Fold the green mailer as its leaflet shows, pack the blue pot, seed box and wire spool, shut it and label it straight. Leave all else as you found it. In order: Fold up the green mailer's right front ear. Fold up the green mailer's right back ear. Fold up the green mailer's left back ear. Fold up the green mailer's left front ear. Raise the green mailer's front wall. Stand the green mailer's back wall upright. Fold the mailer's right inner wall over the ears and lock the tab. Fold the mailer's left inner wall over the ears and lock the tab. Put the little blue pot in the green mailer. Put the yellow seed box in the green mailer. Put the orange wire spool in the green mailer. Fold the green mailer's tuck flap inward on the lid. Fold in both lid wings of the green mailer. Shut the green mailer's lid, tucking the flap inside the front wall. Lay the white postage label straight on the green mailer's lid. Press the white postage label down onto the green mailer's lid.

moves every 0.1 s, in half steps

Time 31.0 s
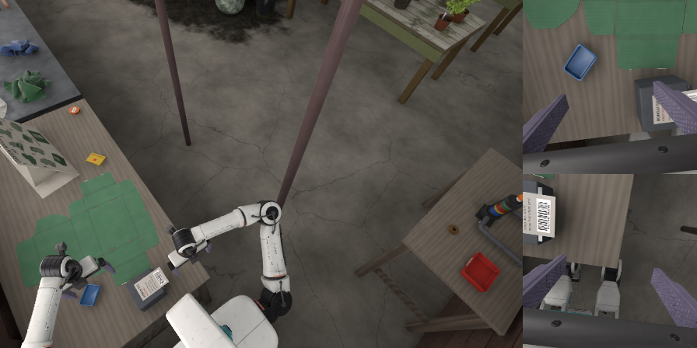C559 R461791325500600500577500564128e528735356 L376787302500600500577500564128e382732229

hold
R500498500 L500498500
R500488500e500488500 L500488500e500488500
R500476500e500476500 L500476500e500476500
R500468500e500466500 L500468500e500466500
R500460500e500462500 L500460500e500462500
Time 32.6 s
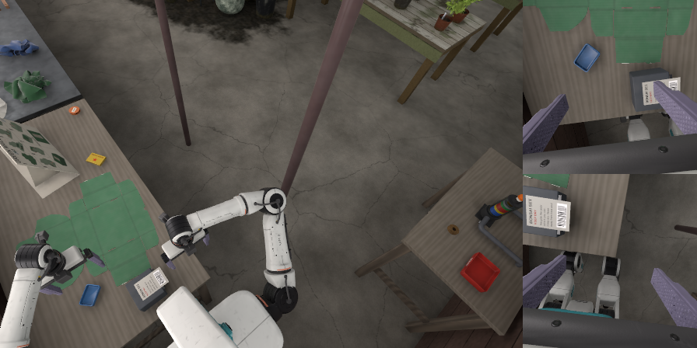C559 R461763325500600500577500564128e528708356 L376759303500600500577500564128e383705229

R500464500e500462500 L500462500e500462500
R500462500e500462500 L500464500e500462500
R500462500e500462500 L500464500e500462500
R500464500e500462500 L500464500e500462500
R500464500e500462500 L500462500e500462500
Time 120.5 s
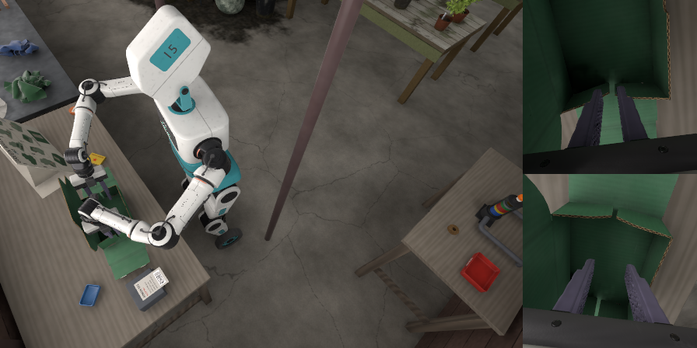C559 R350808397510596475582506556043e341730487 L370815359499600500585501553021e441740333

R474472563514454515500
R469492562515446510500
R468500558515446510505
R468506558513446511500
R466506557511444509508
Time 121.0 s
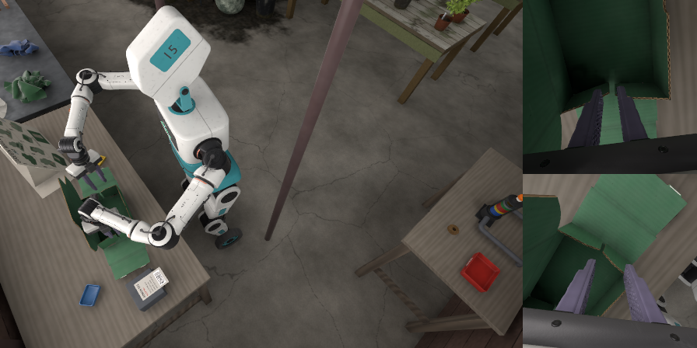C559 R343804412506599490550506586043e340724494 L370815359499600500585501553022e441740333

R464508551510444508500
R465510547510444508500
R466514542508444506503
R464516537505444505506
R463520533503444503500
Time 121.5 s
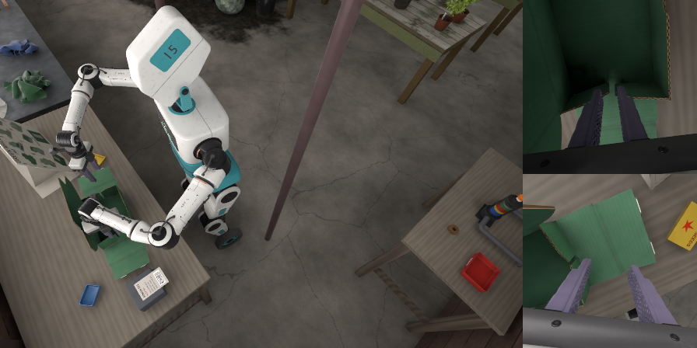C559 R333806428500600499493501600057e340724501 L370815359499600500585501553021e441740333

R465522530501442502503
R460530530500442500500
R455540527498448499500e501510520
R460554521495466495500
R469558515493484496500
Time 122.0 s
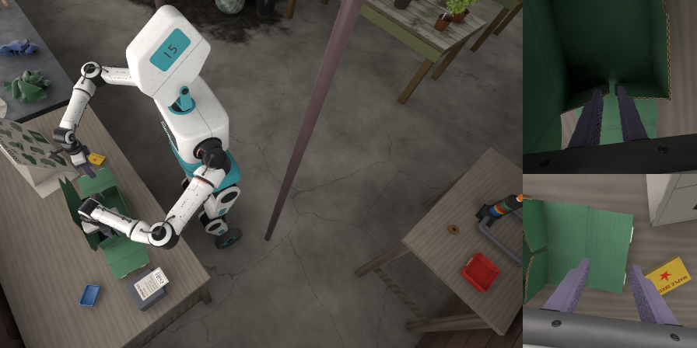C559 R323815436502600497448503585060e340727507 L370815359499600500585501553022e441739333

R481538505
hold
R497502497
hold
R499506498
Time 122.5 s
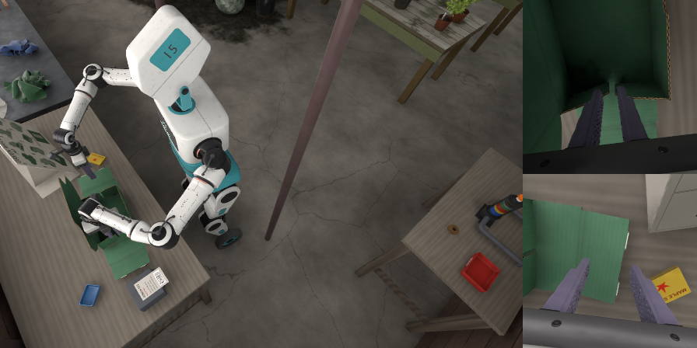C559 R321820437503600495446505584060e341730508 L370815359499600500585501553021e440740333

R499528496
R500548494499500498500
R503548489
R506536484
R509520481
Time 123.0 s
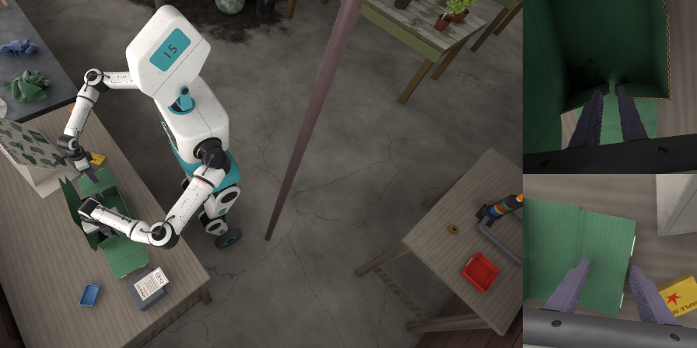C559 R322829435503600495446506584060e341735505 L370815359499600500585501553021e440740333

R511504478
R509484481
R511468478
R513462474
R515468471500500500500
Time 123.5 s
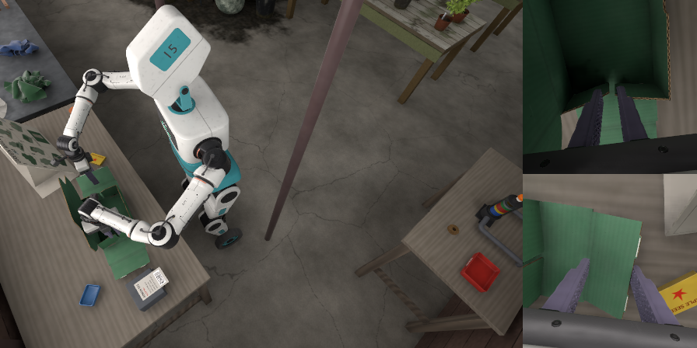C559 R324823432503600496447505584060e341732503 L370815359499600500585501553021e440740333

R518480466505500503500
R520492466507498504500
R514500475505498503500
R505504488502500499460
R500504494499500498460
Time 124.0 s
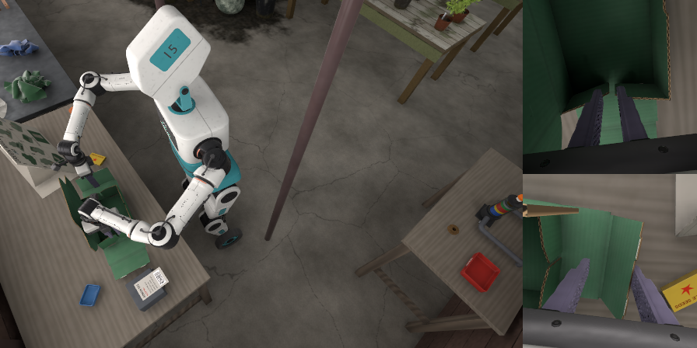C559 R327820426499600500446499584060e340731496 L370815359499600500585501553021e440740333

R501504496499500498460
hold
R501504496500500500460
R499502496500500500476
hold
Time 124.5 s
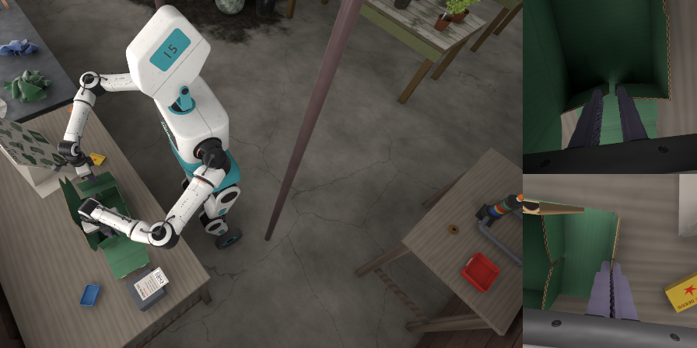C559 R328820425500600499446500584002e340731496 L370815359498600500585501553022e440740333

hold
R498490499501500502500
R500464494499500504500
R506444484498500509500
R512440476495500512500
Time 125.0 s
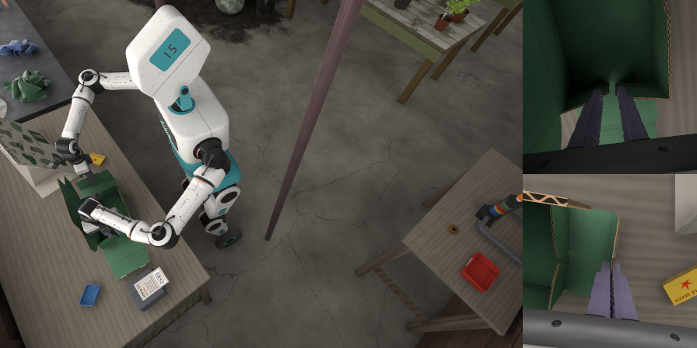C559 R329813424499600499447500585002e340727496 L370815359498600499585502553023e441739333

R517446464491498513500 L507538496
R523454454491498511500
R526462449492498510500e502472479
R530468444491498513500
R525478454492498510522
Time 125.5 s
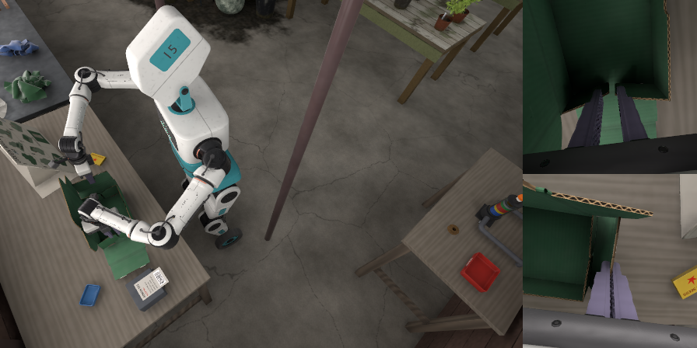C559 R336801414491599495447499585002e341720490 L370815359499600500585501553021e440740333

hold
R501498489495498504500
hold
R497502497
hold
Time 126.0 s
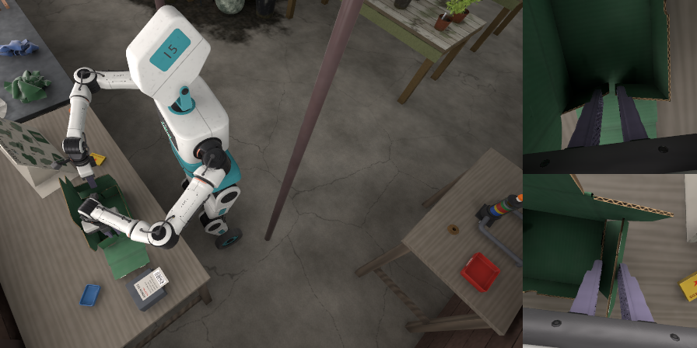C559 R338799411488599493446500584024e341720489 L369815359499600500585501553022e440740333

R487500512495500497509
R468492542492500492500
R455492564486498487508
R451498570483498484500
R451510570483498482503
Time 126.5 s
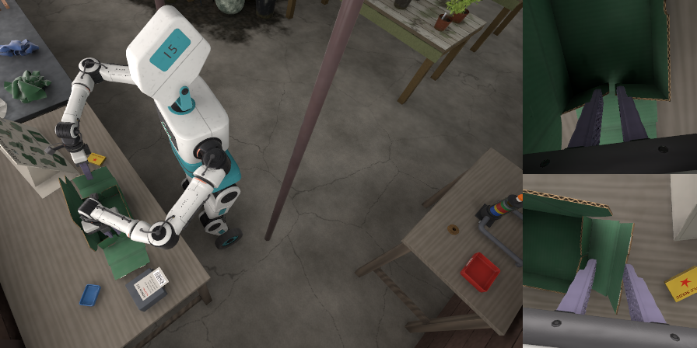C559 R329798424497598482446513583041e340722509 L369815359498600500585501553022e440740333

R451524570483498482500
R455528562483498482500
R460526552483498484500
R472518535489500491500
R487510514
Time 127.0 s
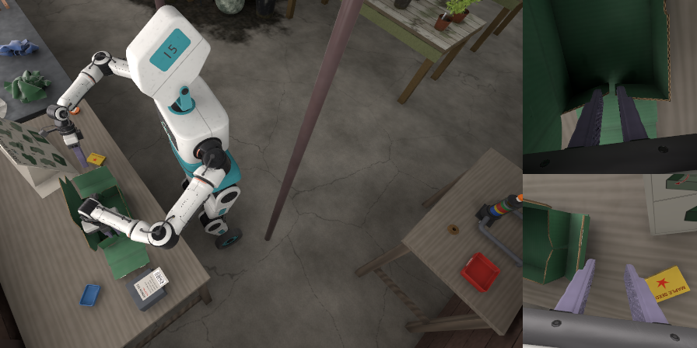C559 R319803439510594468448533579044e345728528 L369815359498600500585501553022e440740333

R496504501500500500503
hold
hold
hold
hold
hold
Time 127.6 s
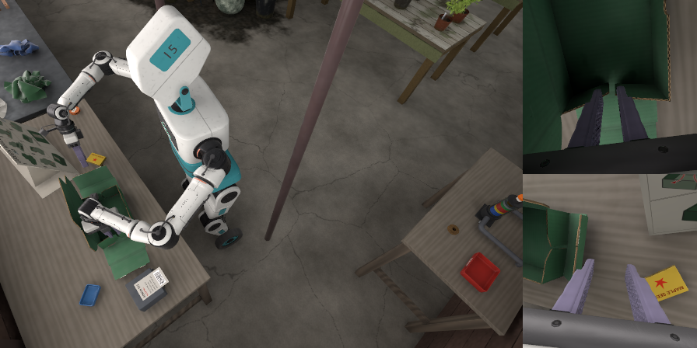C559 R319803440511594467448534578047e345728528 L369815359498600500585501553022e440740333

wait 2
R498502494
hold
R499502496
R499502498501500498500
hold
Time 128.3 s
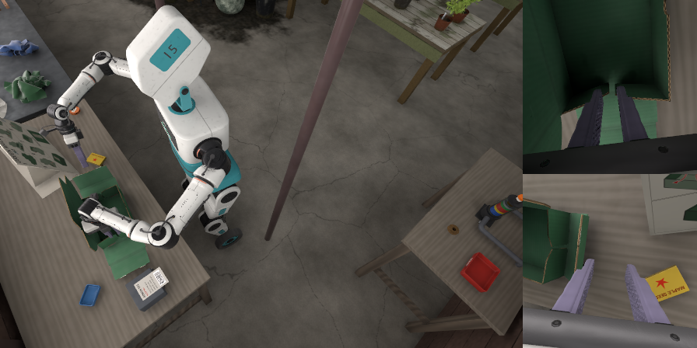C559 R319803440511594467448534578047e345728528 L369815359498600500585501553022e440740333

R498508494499500498500
R505534488495500495500
R515560479488500493500
R522566467485502492500e503532497
R527552455483502492500e502528491
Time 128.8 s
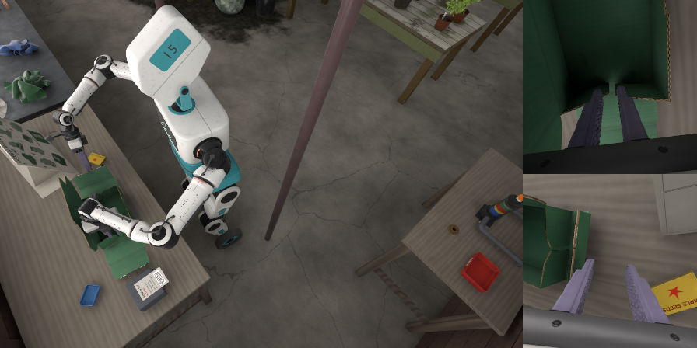C559 R322813436516590460450543576047e345734527 L369815359499600500585501553022e440740333

R529526446485500498500e499518488
R530502444486502504500
R531482446489504507500
R531476446492504510500
R530480444494504514500
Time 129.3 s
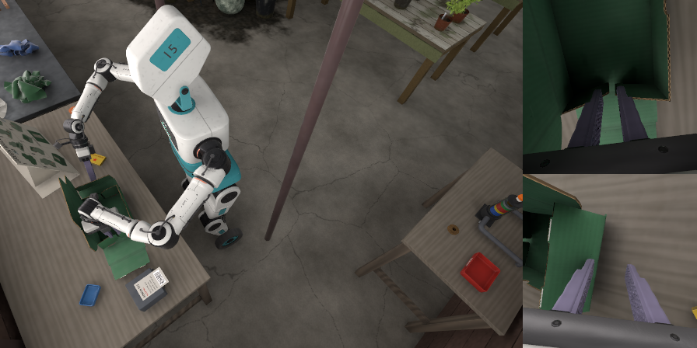C559 R330813423512585449451550571047e345735525 L369815359499600500585501553022e440740333

R532490443494504516503
R532500443497504518500
R531508446501504518504
R529512453506506521500
R526514460509506525500
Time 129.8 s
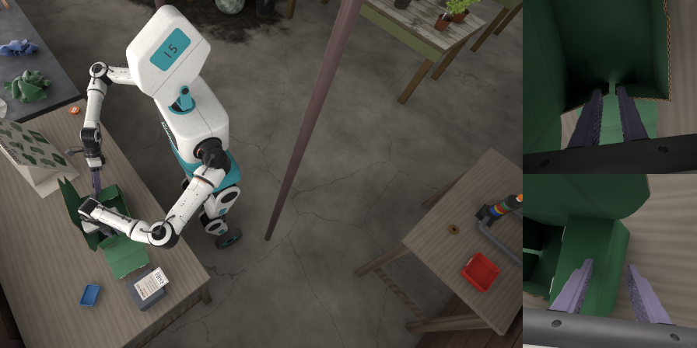C559 R339811408492584447445541573051e342735516 L369815359498600500585502553022e440740333

R521518471512508528496
R512516484514510527500
R504510493509506518500
R498510499505504509500e499500482
R497518505509504512500
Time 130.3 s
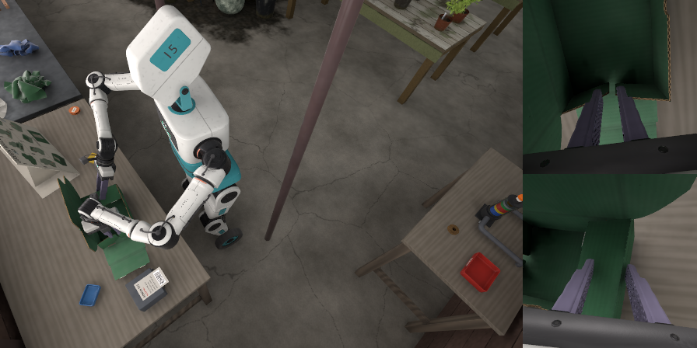C559 R343813404472584454443524579047e341737504 L369815359498600500585502553022e440740333

R500528508514506519483
R499534513515510525500
R507538511513508523487
R504542514513506517500
R503542512509504510495
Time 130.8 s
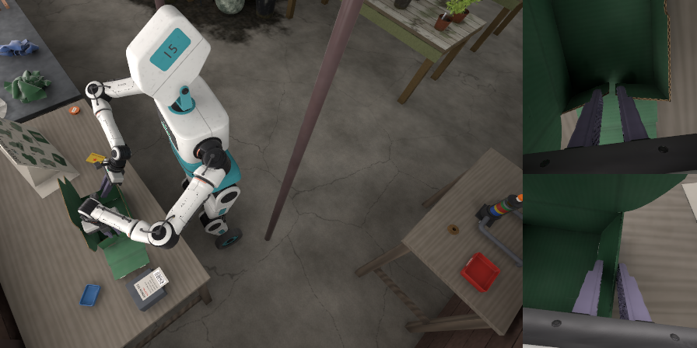C559 R343818407450579465446503584021e343742493 L369815359498600499585502553022e440740333

R499546513507502502500
R499552513
R497544511
hold
R494518508
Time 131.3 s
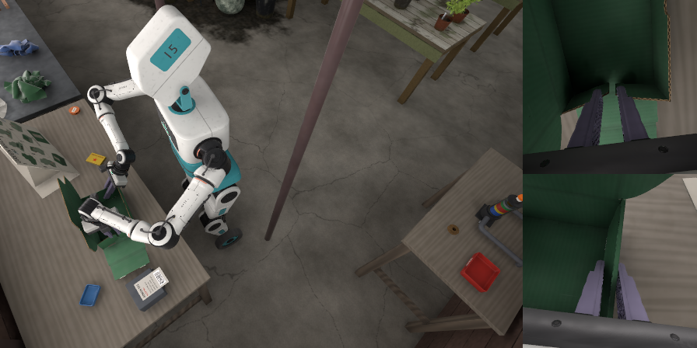C559 R343823408448579466446501584017e344745493 L369815359498600500585502553022e440740333

hold
hold
hold
hold
hold
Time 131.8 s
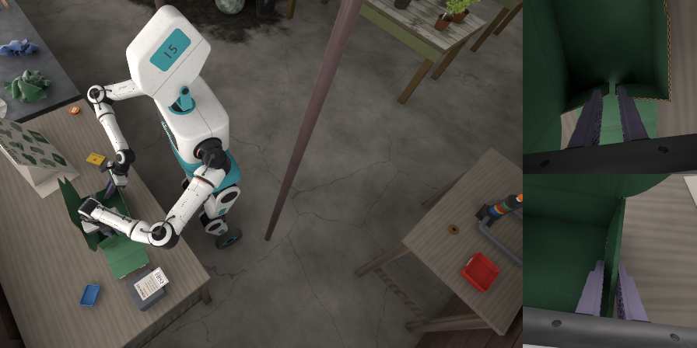C559 R343824408449579466446502584016e344745493 L369815359498600500585502553022e440740333

R493512506506502498497 L509532494499500498500
L509528494497500503500
R495510504
L509524494
L509508494
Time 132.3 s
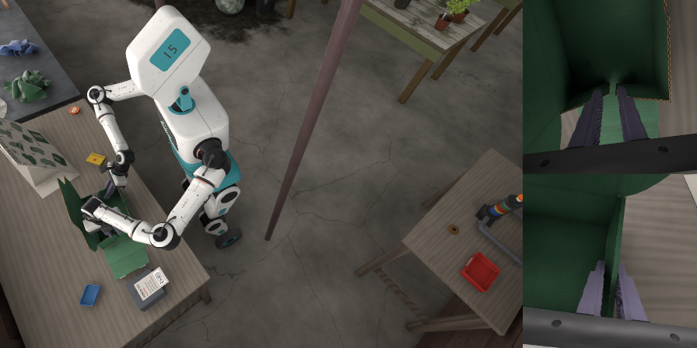C559 R343824408449579467447501585015e344745492 L370815359495600498585505552022e442740332

R495508504502502499497 L507486496501498496497
L501470504502490499500
R495508504502500499497 L488460516505480505497
L479468529508464508500
R495508504502500499497 L471476539512452513497
